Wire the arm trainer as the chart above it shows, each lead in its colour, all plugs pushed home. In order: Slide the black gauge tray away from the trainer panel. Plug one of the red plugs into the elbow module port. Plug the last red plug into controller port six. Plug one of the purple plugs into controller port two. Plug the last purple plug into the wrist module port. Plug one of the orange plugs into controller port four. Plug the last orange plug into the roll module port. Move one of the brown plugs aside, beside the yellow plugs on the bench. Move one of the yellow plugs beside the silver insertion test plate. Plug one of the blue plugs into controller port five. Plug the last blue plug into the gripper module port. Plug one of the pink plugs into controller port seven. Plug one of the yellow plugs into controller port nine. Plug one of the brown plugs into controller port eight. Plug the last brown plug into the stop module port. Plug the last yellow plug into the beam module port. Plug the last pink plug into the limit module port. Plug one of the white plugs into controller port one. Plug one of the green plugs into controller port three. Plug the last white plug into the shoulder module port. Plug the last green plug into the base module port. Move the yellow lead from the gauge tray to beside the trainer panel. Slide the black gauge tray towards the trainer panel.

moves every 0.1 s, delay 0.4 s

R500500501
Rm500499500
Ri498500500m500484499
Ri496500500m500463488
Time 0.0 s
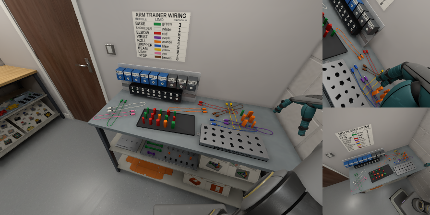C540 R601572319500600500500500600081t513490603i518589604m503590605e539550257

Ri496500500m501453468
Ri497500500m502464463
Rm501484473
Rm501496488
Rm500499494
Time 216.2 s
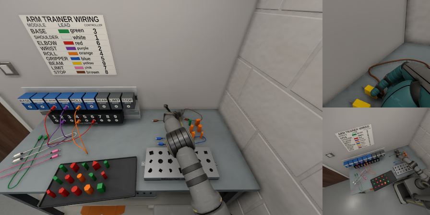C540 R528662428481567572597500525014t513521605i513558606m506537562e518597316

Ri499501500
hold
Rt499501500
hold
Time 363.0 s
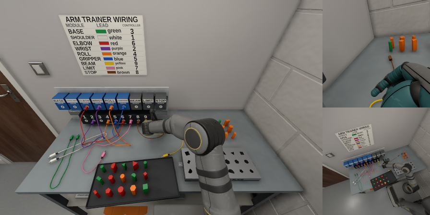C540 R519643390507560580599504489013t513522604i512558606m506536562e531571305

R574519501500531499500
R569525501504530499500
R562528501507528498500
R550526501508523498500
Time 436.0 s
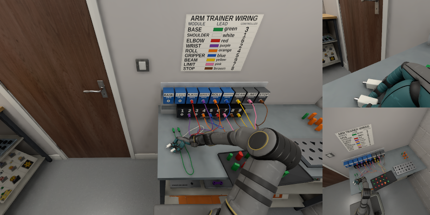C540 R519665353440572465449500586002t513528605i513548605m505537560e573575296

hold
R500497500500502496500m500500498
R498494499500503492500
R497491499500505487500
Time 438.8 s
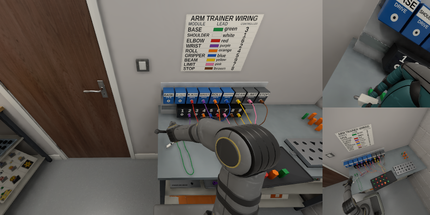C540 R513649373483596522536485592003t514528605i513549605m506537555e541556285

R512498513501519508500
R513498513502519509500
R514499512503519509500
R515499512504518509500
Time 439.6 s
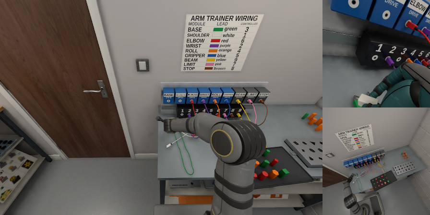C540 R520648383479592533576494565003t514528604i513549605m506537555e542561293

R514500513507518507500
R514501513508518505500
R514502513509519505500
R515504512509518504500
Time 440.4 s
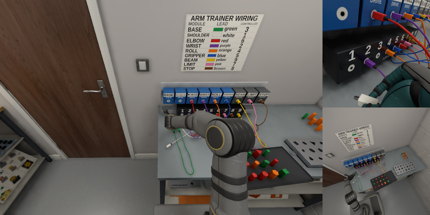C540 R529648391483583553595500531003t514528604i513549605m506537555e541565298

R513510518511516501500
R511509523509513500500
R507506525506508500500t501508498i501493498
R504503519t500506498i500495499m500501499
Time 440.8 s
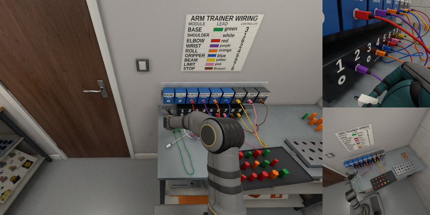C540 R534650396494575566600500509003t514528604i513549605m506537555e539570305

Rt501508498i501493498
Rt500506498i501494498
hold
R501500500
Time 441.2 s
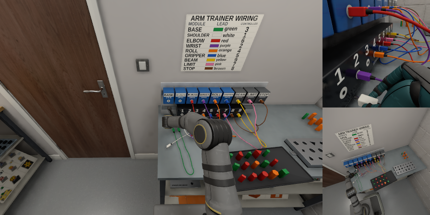C540 R537652403502569572600500497003t514528604i513549605m506537555e538576310

hold
hold
hold
R501500500
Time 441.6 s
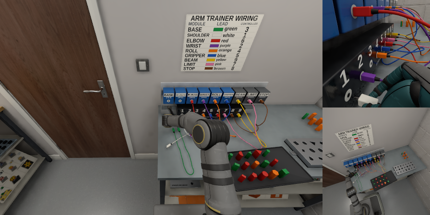C540 R538652405502569572600500497003t514528604i513549605m506538554e537578311

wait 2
R501499501499500500500
R501499503498500500500
R501498504496500500500
R501499505496500501500
R501498505496500501500
R501499505497500500500
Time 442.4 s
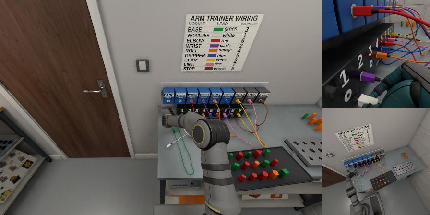C540 R538652405502570572600500497003t514528604i513549605m506538554e538578311

R501498505498500500500
R501499505
R501499505
R501500506
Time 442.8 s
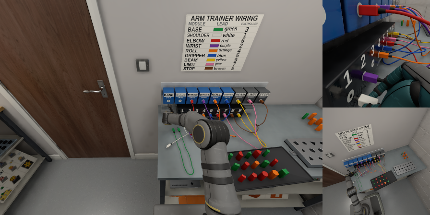C540 R538652406502573569600500497003t514528604i513549605m506538554e538580312

hold
hold
Rt501507498i501492498m500499500
Rt501508498i501491497
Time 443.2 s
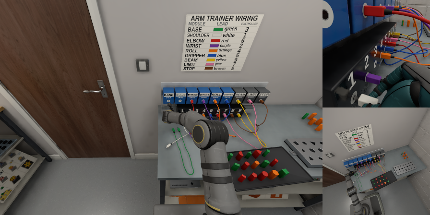C540 R538652408502573568600500497003t513528604i513550605m506538554e538581313

Rt502509497i502490496m500500499
Rt502511497i502488496
Rt502512496i502488496
Rt502513496i502487496
Rt503519493i504481492
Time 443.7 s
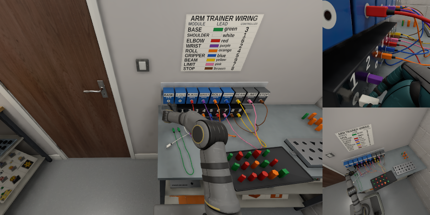C540 R538652409502573568600500497002t513528604i513549605m506537554e538581313

R500500502t503522491i504478490
R500500503t503523490i505477489
R500500504
R500501505i505476489
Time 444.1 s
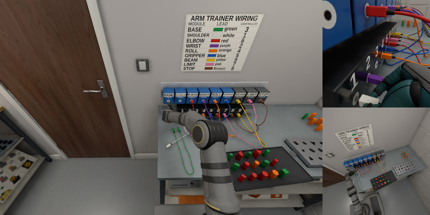C540 R538652409502573568600500497002t513529604i513549605m506538553e538581313

R499501507
R498501508
R498501508500499500500
R498501509
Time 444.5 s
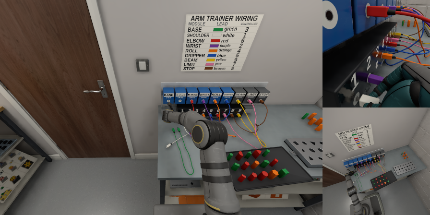C540 R538652409502573568600500497001t512530604i513549605m506538553e538582314

R499501509t506520491
hold
R498502507
R498501506
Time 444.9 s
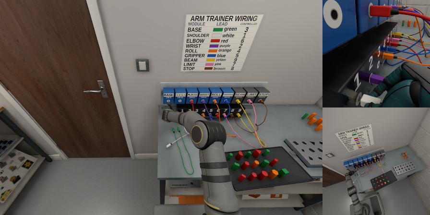C539 R538652411502574568600500497000t511531603i513550606m506538553e537583315

R499501506
hold
hold
R500500502
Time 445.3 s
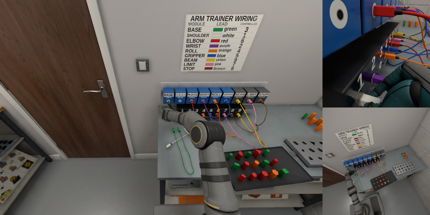C539 R538652412502574568600500497000t512531603i513550606m506538553e537584315

R501500499
R501500498
R501500497
R500499498
Rt503518493i504478490m500500499
R500499500t502511497i503485494
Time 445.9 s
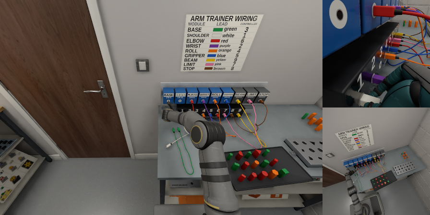C540 R538652411502573568600500497001t513531603i513550606m506538553e538583314

R500499501t501509497i502486495
Rt501512496i502484494
Rt502515494i503482492
Rt503518493i504480491
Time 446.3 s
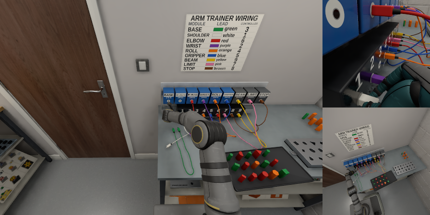C540 R538652410502573568600500497002t514529604i514549606m506538552e538582314

R500499501t503519492i504477489
Rt503522491i503475488
Ri505476488
Rt501511496i502487495
Rt500499500i499500500
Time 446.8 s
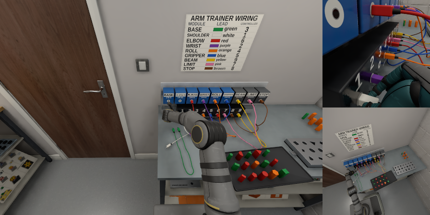C540 R538652410502573568600500497001t514530604i513549606m506538552e538583314

Ri500501500
Rt501498500i500501500
Rt501498500i500501500
Rt501497500i500502500
Rt500494500i500507499m500499504
Rt499495500i500506499m500499503
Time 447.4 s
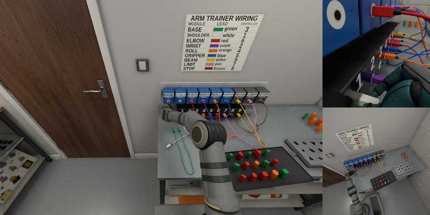C540 R538652411502573568600500497004t513528604i513551606m506538552e538583314

Ri500504499m500499506
Ri500501500m500500505
Rm500500505
Ri500499500m499500504
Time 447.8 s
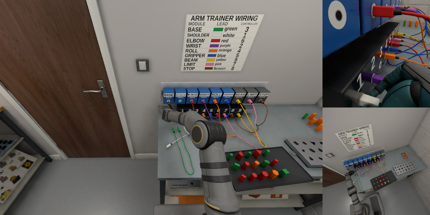C540 R538652411502573568600500497011t514523604i513557605m506537555e538583314

Rm499500502
Rm500500502
hold
hold
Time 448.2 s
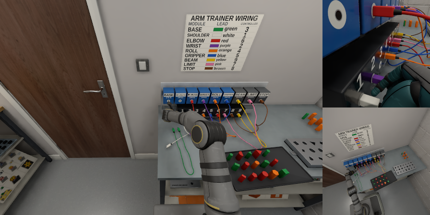C540 R538652411502573568600500497013t513522604i513558605m505536561e538583314

R500490494
R498481487501500500500
R493476472504498500500
R487480459507497500500
R487492448510495500500
R490506443511494500500
R495521445510493501500
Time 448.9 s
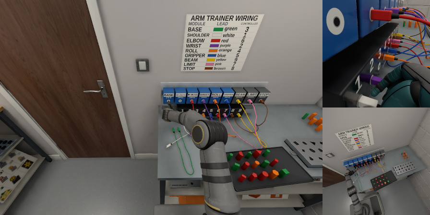C540 R537649408502573568600500498013t513522604i513558605m506536562e538578311

R498531450508493501500
R500534461506494501500
R501529472504495501500e501505505
R500519484
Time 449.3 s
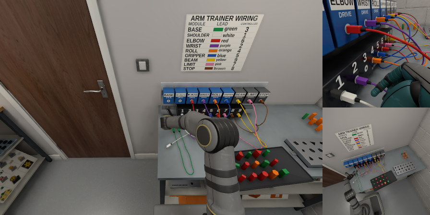C540 R533646393498565576600500503013t513522604i513558605m506536562e537567301

R501509492
hold
hold
hold
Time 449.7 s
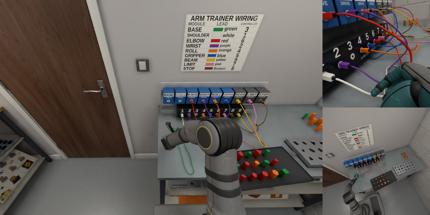C540 R532656380492559580599500510013t513522604i513558605m506536562e537567301

R499504510
R497508520
R496513526
R496515526
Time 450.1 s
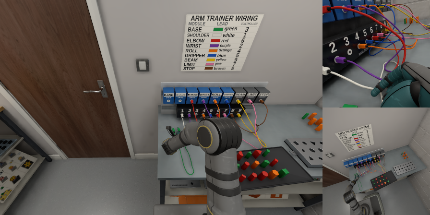C540 R532657379491559580599500511013t513522604i513558605m506536562e537567302

R497516519
R498515512
R500511505
hold
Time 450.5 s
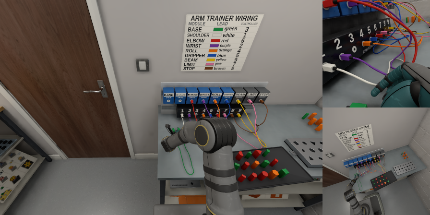C540 R531661386491559580599500511013t513522604i513558605m506536562e536572306

hold
hold
Rt499499500
Rt499504500i499496500
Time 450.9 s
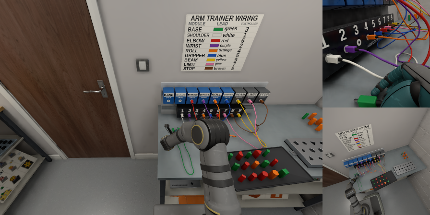C540 R531665389491559580599500511012t513522604i513557605m506536562e536576309

hold
Ri500496500
Rt500503500i501495500
Rt500503500i501495500
Ri500495500
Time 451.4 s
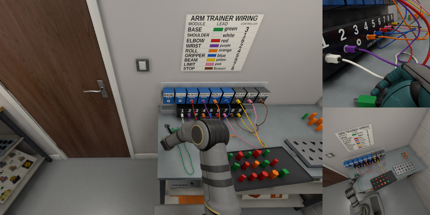C540 R531665389491559580599500511009t513524604i513555605m506536562e536576310

Rt499503500i500495500
Rt499500500i500499500
Rt500505499i501495498m500500499
Rt501510497i502490496m500500497
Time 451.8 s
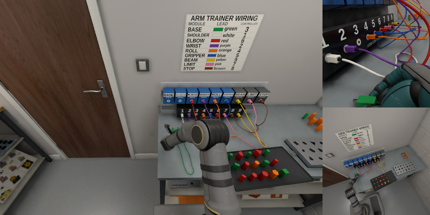C540 R531665389491559580599500511005t514526604i513551605m506536563e536576310

Rt501513496i502487495
Rt500511496i501490496m500500497
Rt499507498i500494498m500500497
Rt499505499i500495499
